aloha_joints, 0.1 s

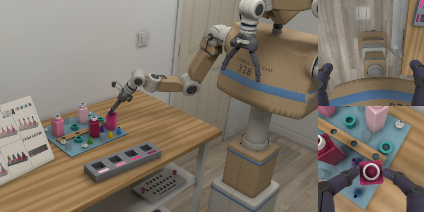R joints 2 18 27 96 14 -77 111, 349 -629 115, 27 -47 -84, -87 -49 0, 38, tips 0 -28 146, 0 27 147. L joints 153 -6 -108 88 -63 64 -80, 283 19 509, 0 0 -100, 0 -100 0, 126, tips 0 75 146, 0 -74 147. Torso joints 684. Base. Camera 1433 673 973, -67 -61 -44, -70 71 7
[2.678, -0.108, -1.885, 1.534, -1.108, 1.112, -1.405, 1.00, 0.000, 0.075, 0.146, 0.000, -0.074, 0.147, 0.031, 0.321, 0.471, 1.667, 0.249, -1.351, 1.944, 0.30, 0.000, -0.028, 0.146, 0.000, 0.027, 0.147, 0.684, 0.000, 0.000, 0.000]

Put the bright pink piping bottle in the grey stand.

[2.678, -0.109, -1.886, 1.534, -1.108, 1.113, -1.405, 1.00, 0.000, 0.075, 0.146, 0.000, -0.074, 0.147, 0.034, 0.321, 0.475, 1.667, 0.246, -1.353, 1.941, 0.23, 0.000, -0.023, 0.146, 0.000, 0.022, 0.147, 0.684, 0.000, 0.000, 0.000]
